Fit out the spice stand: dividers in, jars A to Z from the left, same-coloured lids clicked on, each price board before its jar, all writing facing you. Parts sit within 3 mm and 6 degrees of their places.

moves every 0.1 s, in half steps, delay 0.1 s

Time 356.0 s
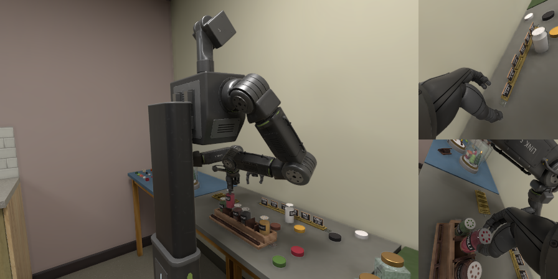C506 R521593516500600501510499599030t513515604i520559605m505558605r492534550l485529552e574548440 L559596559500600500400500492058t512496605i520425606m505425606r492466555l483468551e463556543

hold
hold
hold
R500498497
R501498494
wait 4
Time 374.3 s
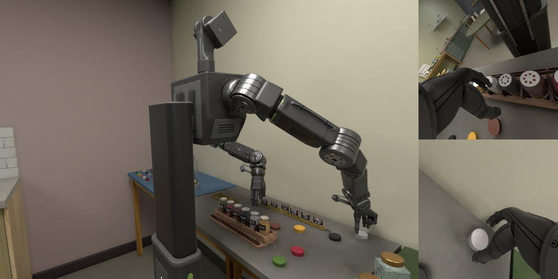C506 R651622472500600501583500556068t513499605i520579606m506580605r492534555l483532551e595528417 L549600499503600499518500598045t513490605i520432605m506432606r492466554l482468550e503533566

L508488620500390500500
L502488614498390501500
L494488608498390501500
L486488604498390501500
L482486595498392501500e378516492
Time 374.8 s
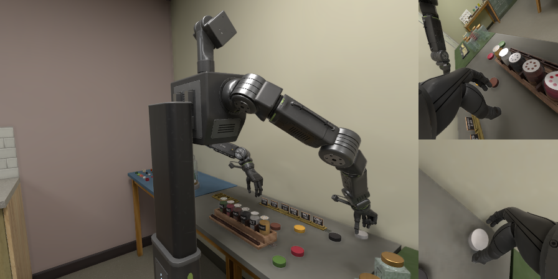C506 R652622472500600501583500556068t513499605i520579606m506580605r492534555l483532551e595528417 L550598522501600501445500584045t513490605i520432605m506432606r491466555l482467550e481528577

R497498500 L480486579499404498500e368558450
L478490567499416498500e367594405
R497498500 L475492562500424500500e379610368
L467496563501422502500e393616330
L460496566501416502500e413612297
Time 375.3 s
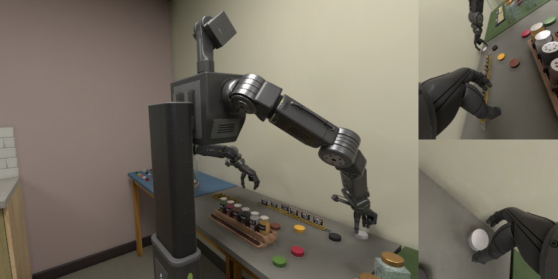C506 R651622472500600501583500556068t513499605i520579606m506580605r492534555l483532551e595528417 L548595536502600499408502538045t513490605i520432605m506432606r491466555l482467550e457539567

L455506562501422504500e439590302
L455516552501434504500e465564333
L466518534501456504500e485536388
L479514516
hold
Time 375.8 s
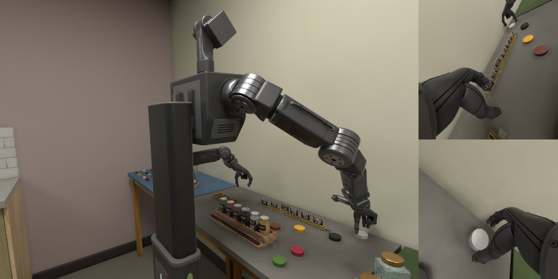C506 R651622472500600501583500556068t513499605i520579606m506580605r492534555l483532551e595528418 L541596546501600500400501495045t513490605i520432605m506432606r491466555l482467550e444555535

hold
hold
hold
hold
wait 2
L499500498
